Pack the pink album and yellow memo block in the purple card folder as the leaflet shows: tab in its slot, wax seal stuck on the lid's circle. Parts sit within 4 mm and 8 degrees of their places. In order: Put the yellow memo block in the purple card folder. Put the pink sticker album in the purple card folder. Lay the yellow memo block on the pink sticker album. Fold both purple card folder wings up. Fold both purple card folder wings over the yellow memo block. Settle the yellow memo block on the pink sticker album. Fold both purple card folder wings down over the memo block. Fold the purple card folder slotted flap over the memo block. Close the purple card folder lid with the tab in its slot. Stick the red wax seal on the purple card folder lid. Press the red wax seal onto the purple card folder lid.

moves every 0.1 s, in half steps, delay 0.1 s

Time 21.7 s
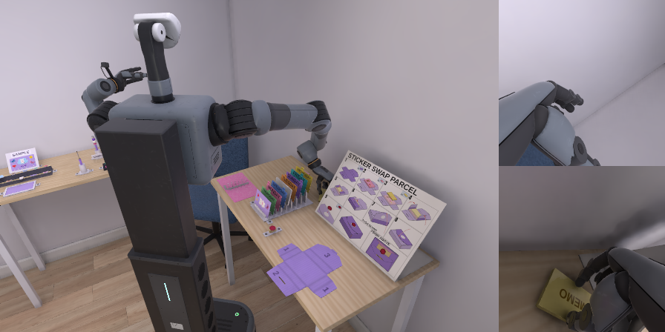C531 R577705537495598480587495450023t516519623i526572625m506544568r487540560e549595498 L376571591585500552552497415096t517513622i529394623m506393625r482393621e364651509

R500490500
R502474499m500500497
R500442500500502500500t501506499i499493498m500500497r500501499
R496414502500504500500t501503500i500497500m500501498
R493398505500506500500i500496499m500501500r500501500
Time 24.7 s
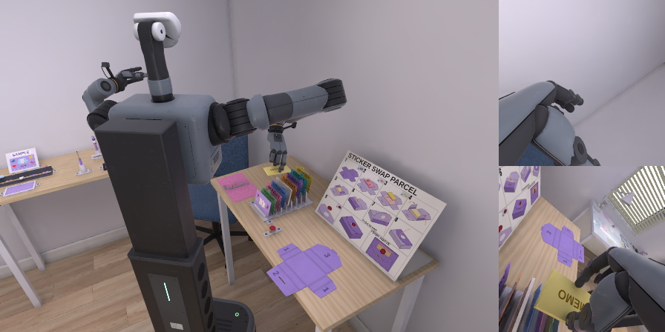C531 R518656521481598493511495401023t516518624i526571625m506544565r487542558e556572482 L377571592586500552551497414096t517513622i529394623m506393625r482393621e365651509

B500500470
L504500500 B500500464
R501500497m500500501 B500500458
B500500451
B500500445
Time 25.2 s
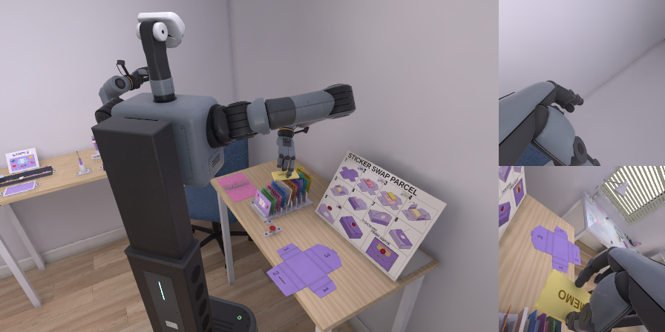C531 R526656508480598495498495400024t516518624i526571624m506544566r487542558e558572467 L396571597592500540540497408096t517513622i529394623m506393625r482393621e372651516

B500500440
B500500435
R501498497500502500500 L502498499 B500500431
B500500427
B500500423
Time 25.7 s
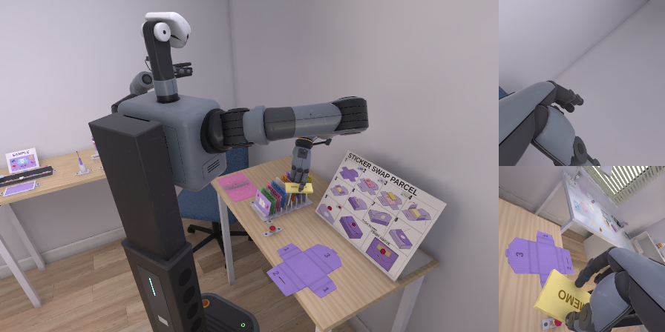C531 R536656483479598500474495404024t516518624i526571624m506544566r487542558e558572437 L430571601599500517517497402096t517513622i529394623m506393625r482393621e387651527

B500500419
B500500417
B500500416
L499500498 B500500415
L499500498 B500500415
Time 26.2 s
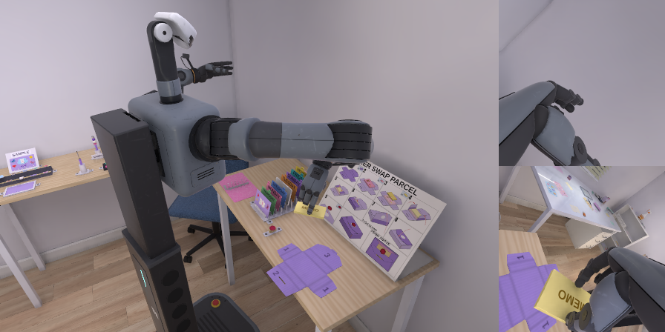C531 R540656449480598506446495416024t516518624i526571624m506544566r487542558e546572399 L474571593599500487487497401096t517513622i529394623m506393625r482393621e410651536

B500500415
B500500416
B500500417
B500500420
B500500423
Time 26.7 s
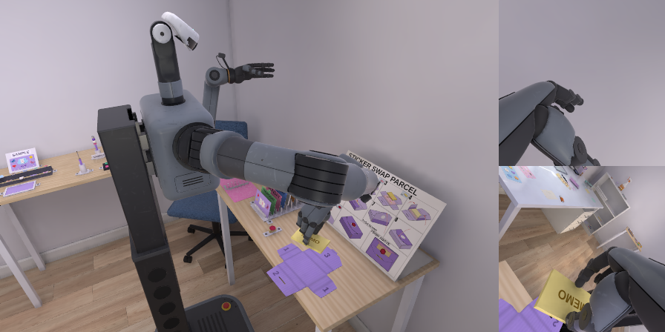C531 R532656414483598512423495437024t516518624i526571624m506544566r487542558e523572365 L515571572590500457457497410096t517513622i529394623m506393625r482393621e436651537

B500500427
B500500431
B500500436
B500500441
L499500503 B500500447
